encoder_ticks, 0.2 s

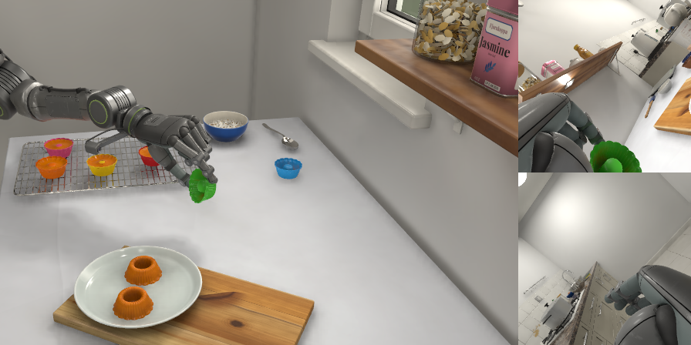R joints -13 55 125 -22 -42 162, 576 -537 330, 93 35 -7, 35 -94 1, 114, tips 18 -13 147, 25 124 148, 5 125 149, -15 125 145, -33 123 122. L joints 7 24 96 25 -23 -16, 708 402 111, 69 11 -72, -71 28 -64, 33, tips 18 -20 148, 18 -89 149, 8 -53 79, -12 -50 70, -25 -48 64. Torso joints 785. Camera 1208 -381 629, -39 79 -47, 88 46 5
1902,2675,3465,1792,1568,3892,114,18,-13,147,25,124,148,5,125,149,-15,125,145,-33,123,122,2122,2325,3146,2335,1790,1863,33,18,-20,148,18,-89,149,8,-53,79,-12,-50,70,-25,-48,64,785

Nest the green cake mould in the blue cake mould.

1903,2675,3465,1792,1567,3891,114,18,-13,147,25,124,148,5,125,149,-15,125,145,-33,123,122,2111,2347,3140,2127,1792,2214,18,19,-26,147,19,-83,148,8,-53,79,-12,-50,70,-25,-48,64,785
